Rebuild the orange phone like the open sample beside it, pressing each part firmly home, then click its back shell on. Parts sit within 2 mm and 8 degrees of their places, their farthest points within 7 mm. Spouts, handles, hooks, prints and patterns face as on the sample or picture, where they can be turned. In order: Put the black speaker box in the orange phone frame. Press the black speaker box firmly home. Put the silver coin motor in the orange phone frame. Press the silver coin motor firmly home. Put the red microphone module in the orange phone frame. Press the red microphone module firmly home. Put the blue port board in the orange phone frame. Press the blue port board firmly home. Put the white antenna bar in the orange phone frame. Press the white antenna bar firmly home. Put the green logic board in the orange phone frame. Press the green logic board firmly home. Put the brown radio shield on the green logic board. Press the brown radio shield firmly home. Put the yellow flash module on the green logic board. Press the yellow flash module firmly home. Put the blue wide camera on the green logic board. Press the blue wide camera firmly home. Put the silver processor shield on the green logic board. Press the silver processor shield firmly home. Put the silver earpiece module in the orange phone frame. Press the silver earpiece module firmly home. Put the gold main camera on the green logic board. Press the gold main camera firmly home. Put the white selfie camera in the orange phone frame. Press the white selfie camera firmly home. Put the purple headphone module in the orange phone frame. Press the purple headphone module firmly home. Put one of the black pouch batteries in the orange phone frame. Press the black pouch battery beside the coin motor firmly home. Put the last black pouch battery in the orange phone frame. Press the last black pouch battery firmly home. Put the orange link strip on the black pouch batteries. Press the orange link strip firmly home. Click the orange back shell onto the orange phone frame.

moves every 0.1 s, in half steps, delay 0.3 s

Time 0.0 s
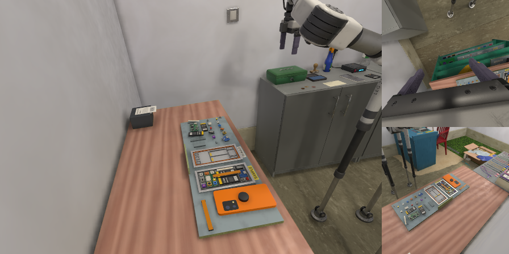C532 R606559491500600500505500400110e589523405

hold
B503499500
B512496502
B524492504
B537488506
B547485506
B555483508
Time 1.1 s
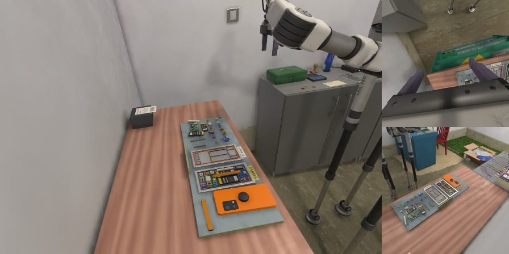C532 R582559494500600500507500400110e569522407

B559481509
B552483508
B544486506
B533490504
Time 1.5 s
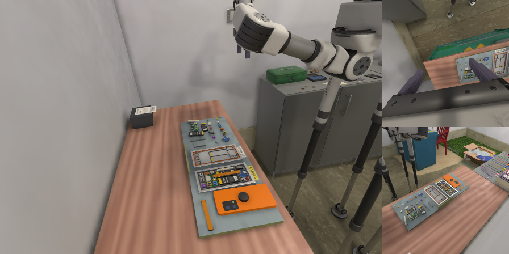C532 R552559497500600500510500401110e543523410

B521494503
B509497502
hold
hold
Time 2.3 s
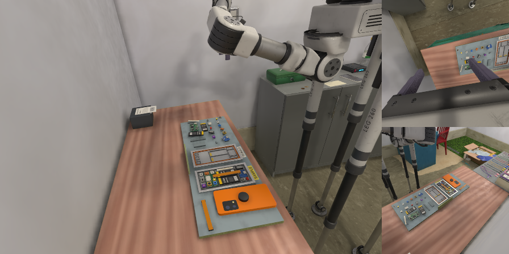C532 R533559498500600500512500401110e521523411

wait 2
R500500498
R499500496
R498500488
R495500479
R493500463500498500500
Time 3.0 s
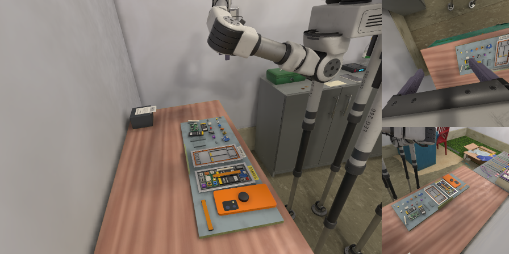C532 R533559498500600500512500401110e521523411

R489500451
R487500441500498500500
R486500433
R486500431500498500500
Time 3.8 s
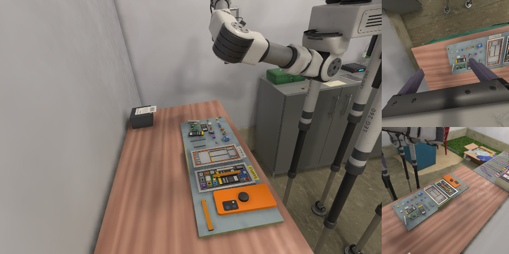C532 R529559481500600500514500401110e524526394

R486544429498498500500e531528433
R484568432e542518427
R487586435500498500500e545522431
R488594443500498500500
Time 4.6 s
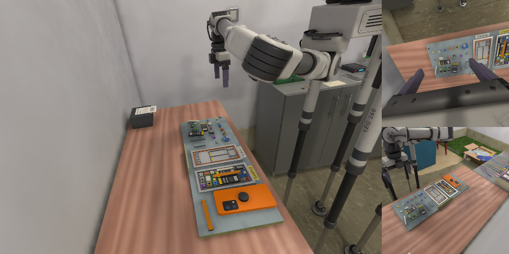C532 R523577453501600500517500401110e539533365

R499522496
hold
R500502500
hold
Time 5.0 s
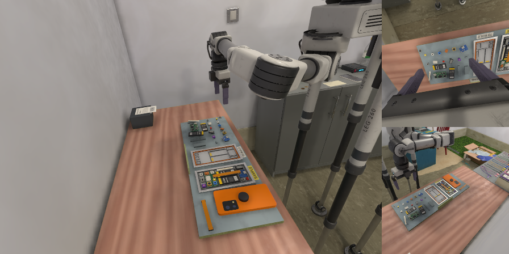C532 R522592449501600500517500402110e541541360

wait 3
R500500500500498500460
R498502498500494500460
R493508497500486500460
R483526492500466500500
R474546490500446500460
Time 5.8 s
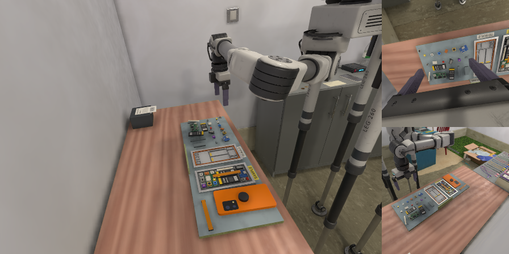C532 R522593449500600500518500402110e541541360

R468570486500432500460
R465586485500428500466
R465596483500426500500
R467596483500426500500
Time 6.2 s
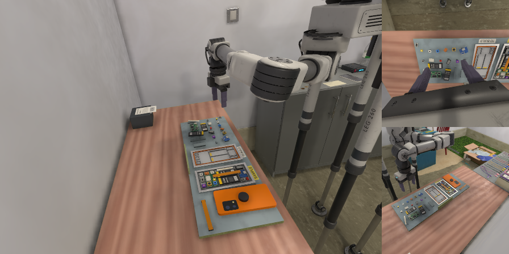C532 R519598447501600500539500408070e541542359

R472584486500436500500
R478566489500450502500
R487542494500470502500
R493522497
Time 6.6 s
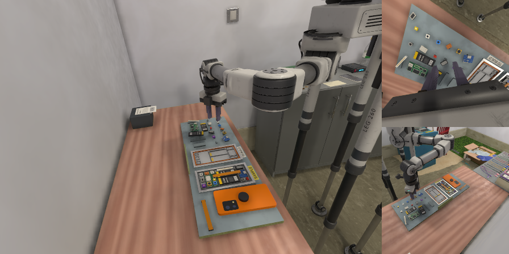C532 R512616444501600500580499440036e541549359

R498506500500498500500
hold
hold
R500500500
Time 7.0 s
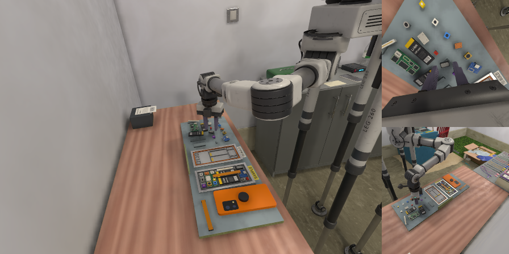C532 R508626442501600500592500461036e541554358

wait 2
R500506500500496500500
R498512500500494500500
R498516500
R500516500
R502512500
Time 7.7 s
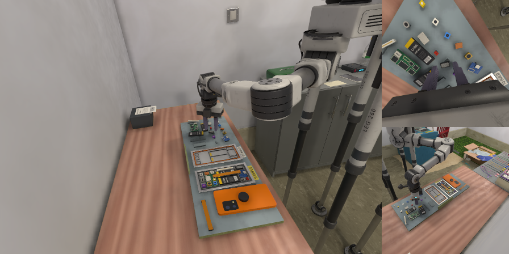C532 R508627443501600500592500461036e541554359

R500508500
hold
hold
R500500500500500500483
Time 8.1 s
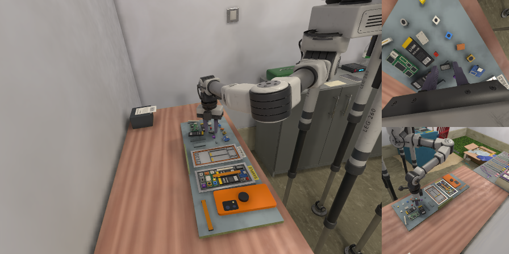C532 R508630443501600500593500463036e540556359

hold
hold
hold
hold
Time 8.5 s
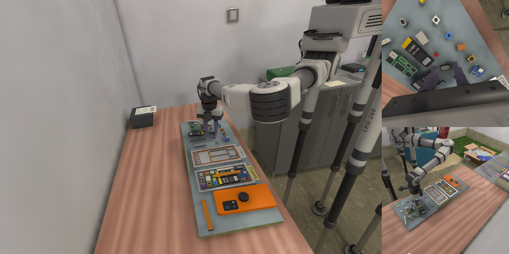C532 R508630443501600500593500463036e540556359

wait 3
R500496500
R502492500
R503484493500496500500
R508480485500492500500
R519482463500484500500
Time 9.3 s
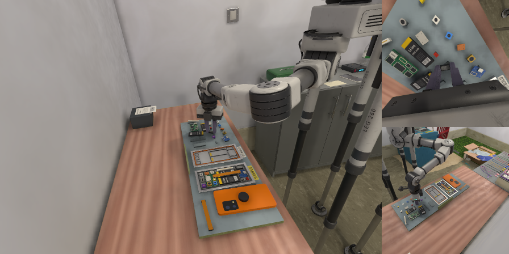C532 R508630443501600500593500463023e540556359

R532490441500476500500e556494453
R540494426500468500500e575500443
R543498419500464500500
R542500415500464500500
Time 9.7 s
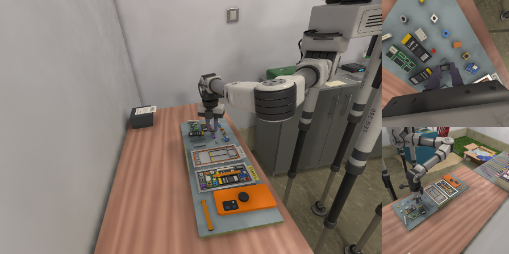C532 R510627439500600500595500468023e544554356

R543500417498466500500
R538506430498470498500
R531510447500476498500
R516510469500486498500
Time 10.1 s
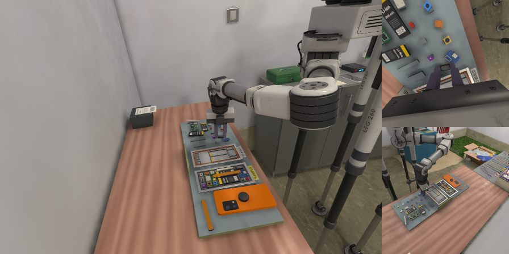C532 R518626423500600501600500492023e561553344

R506508487500494500500
hold
hold
R500500500
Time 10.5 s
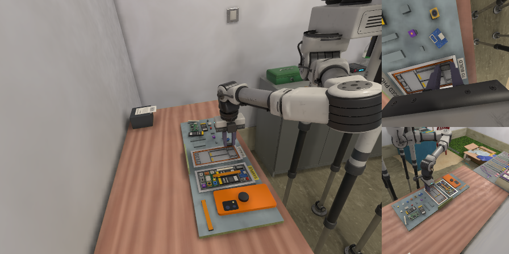C532 R524627411500600500600500509023e574552338

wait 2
R500504500500496500500
R500510500498494500500
R500512500
R500512500
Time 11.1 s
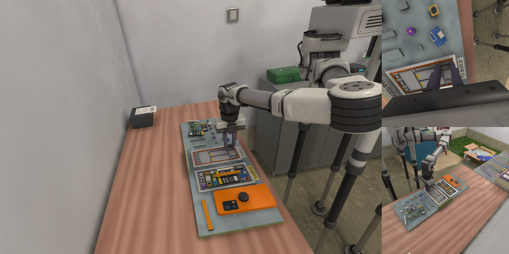C532 R524628411500600500600500510023e575552337

R500508500
R500506500500500500510
R500504500500500500505
hold
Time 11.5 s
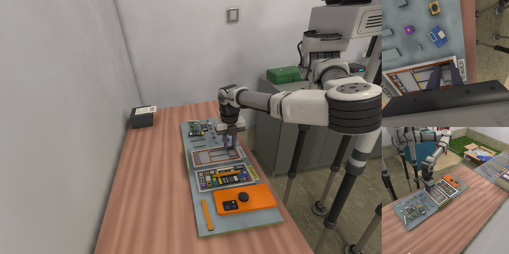C532 R524630411500600499599500512023e574553338

hold
hold
hold
hold
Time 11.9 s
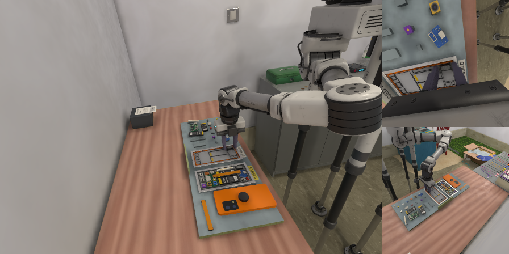C532 R524631411500600500599500512033e574554338

hold
R498494500
R498486500
R500488500
R502494500
hold
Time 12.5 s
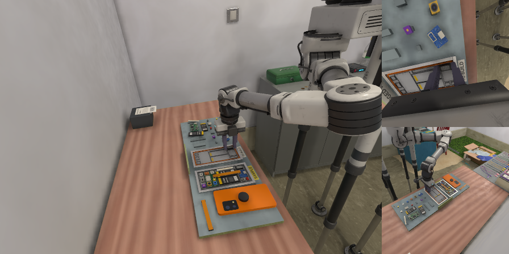C532 R524630411500600500599500512028e574554338

hold
R500500500500500500472
hold
hold
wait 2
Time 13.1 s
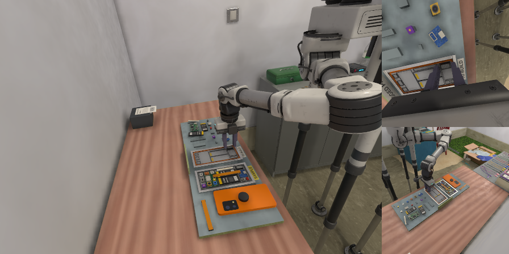C532 R524629411500600499599500512028e574553338

hold
hold
R500506500
R500514500
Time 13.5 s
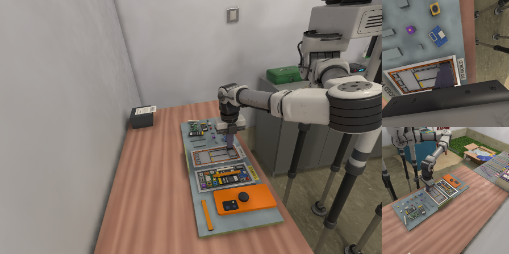C532 R524629411500600499599500512000e574552338

R500520500
R500522500
R500530500
R500536500
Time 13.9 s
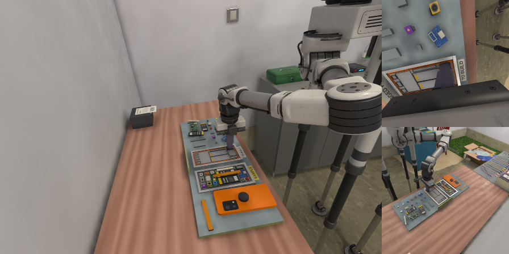C532 R524630411500600499599500512000e574553338

R500536500
hold
hold
R496504501500500500510
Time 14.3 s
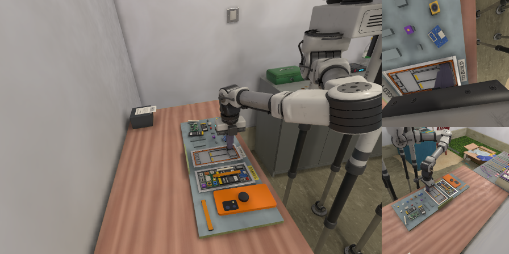C532 R524630411499600499599501512000e574553338

R496504501500500500505
hold
hold
hold
R496504499
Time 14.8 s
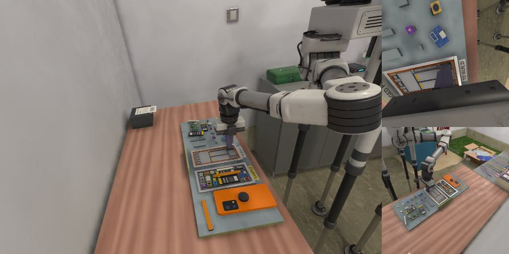C532 R524630411499600499599501512000e574553338

R498500498
R498496498
R498492498500500500523
R498490500
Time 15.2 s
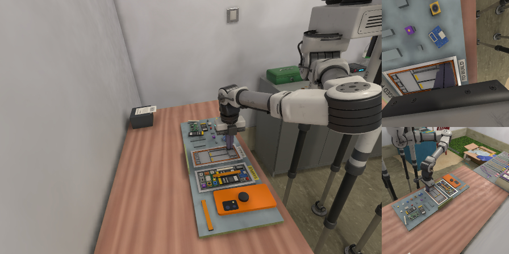C532 R524630411500600499599500512000e574553338

R499490504
R496488513
R492486527
R485486547
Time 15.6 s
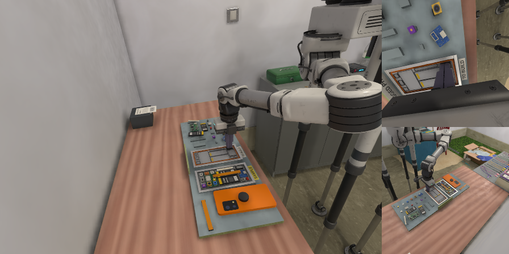C532 R524629411500600499599501512000e574552338

R479492566
R474498583500502500500
R471500595
R470500599
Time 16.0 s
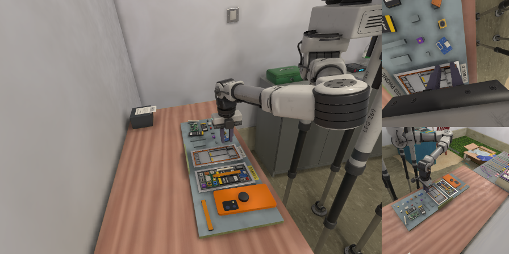C532 R521626418499600499599501512023e568551340

R468500600e407518572
R468500600502502500500
R468500602
R470502599
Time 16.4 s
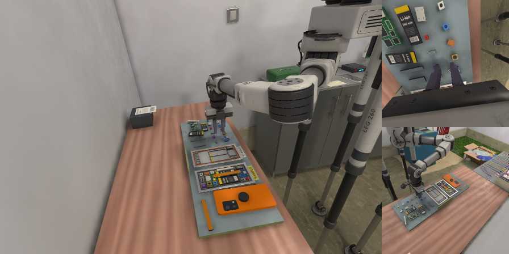C532 R516626437500600499599500511023e549553351

R471500595
R474500585
R478502570
R485504551502502500500
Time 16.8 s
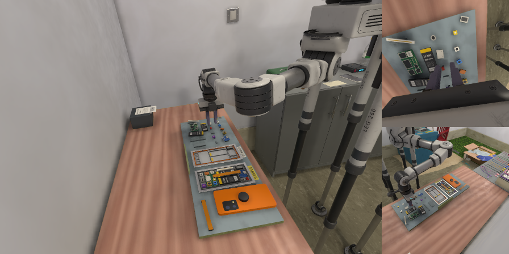C532 R510626455500600499599500510023e532555368

R490506530
R494504513
R497504505
hold
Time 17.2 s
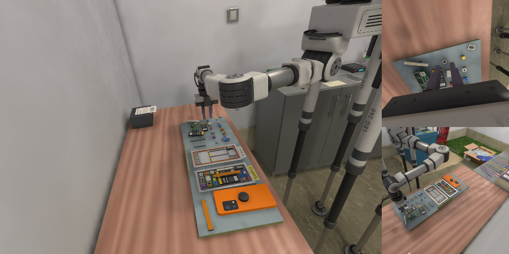C532 R506626471500600500600500510023e524556382

hold
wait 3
R504504499498496500500
R506508501498494500500
R504512501
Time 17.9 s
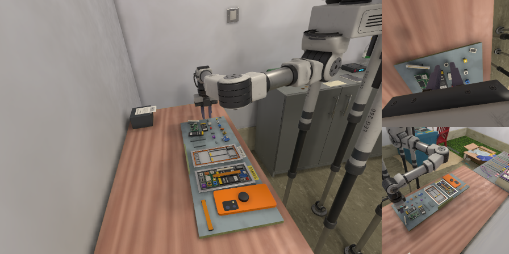C532 R505627472500600500600500509023e523557383

R502514500500498500500
R500512500
R500508500
hold
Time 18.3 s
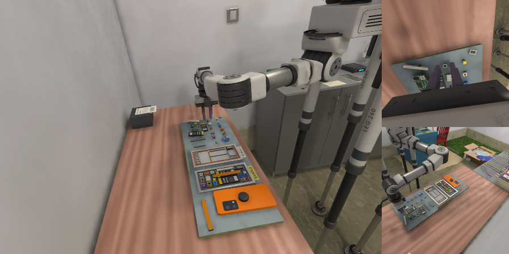C532 R506629472500600499599500512023e523557384

R500502500
R500500500500500500485
hold
hold
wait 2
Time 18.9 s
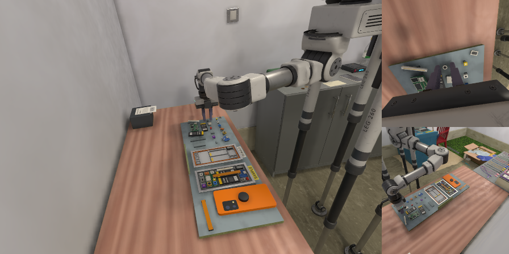C532 R506630472500600499599500513023e523558384

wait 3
R500496500
R500492500
R500486498
R501482494
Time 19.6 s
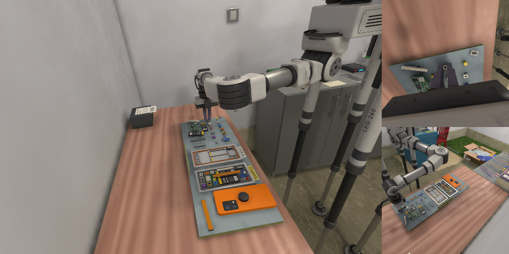C532 R506630472500600499599500513010e523558384

R505482481
R509486466
R512494444
R518498427
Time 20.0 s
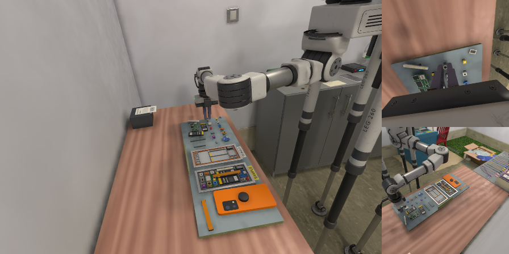C532 R506628471500600499599500513010e523557383

R524500412500498500500e555500419
R526500401
R527500395
R527500393
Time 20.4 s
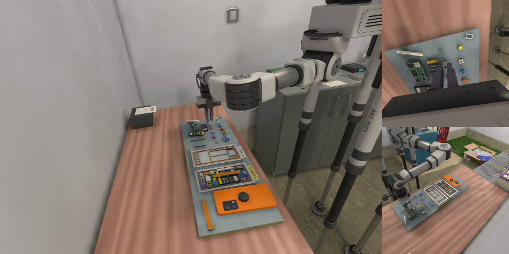C532 R509626461500600500599500513010e529555373

R527500395500498500500
R527500395
R527500393e605492432
R529500393e609494442
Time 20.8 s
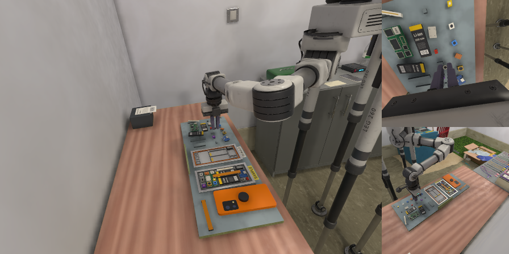C532 R514626440500600500599500513010e544554356

R527500397
R526500403500498500500
R522500416
R518502431
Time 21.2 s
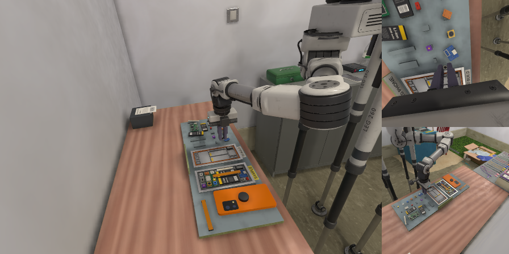C532 R519626418499600500599501514010e565552341

R511506452
R508510469
R504510485
R501508494
